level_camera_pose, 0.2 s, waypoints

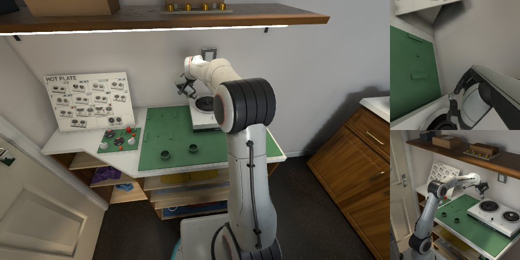R -34 514 792, 29 91 30, -71 0 71, 9, tips 24 44 155, 25 85 157, 9 64 89, -14 61 79, -31 59 72. Base. Head -7 46. Camera 631, 0 72 70, 100 0 0
R492628448529591530429500571009t500500500i500500500m500500500r500500500l500500500 B500500500 E500500

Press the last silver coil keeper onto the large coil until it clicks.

R499625446524591532420500560000t501513495i502488494l501500500
